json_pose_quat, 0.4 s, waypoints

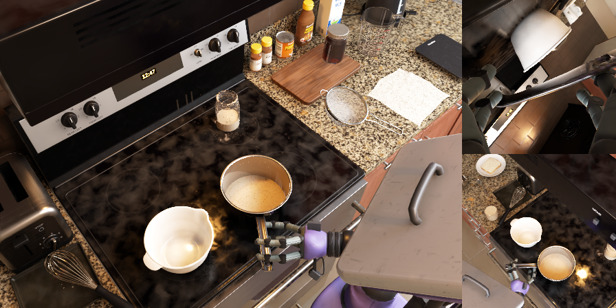R 282 269 1020, 74 66 -13, -44 62 65, 102, tips 19 -58 147, 18 59 146, -18 57 146, -18 -58 146. Camera -52 638 1975, 48 -39 -78, -64 -77 -1
{"arm": {"position": [0.282, 0.269, 1.020], "rotation": [0.494, -0.008, 0.753, 0.435], "gripper": 0.102, "thumb": [0.019, -0.058, 0.147], "index": [0.018, 0.059, 0.146], "middle": [-0.018, 0.057, 0.146], "ring": [-0.018, -0.058, 0.146]}}

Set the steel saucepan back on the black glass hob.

{"arm": {"position": [0.258, 0.247, 1.058], "rotation": [0.453, -0.009, 0.797, 0.399], "gripper": 0.107, "thumb": [0.019, -0.061, 0.146], "index": [0.018, 0.061, 0.146], "middle": [-0.018, 0.061, 0.146], "ring": [-0.018, -0.061, 0.146]}}
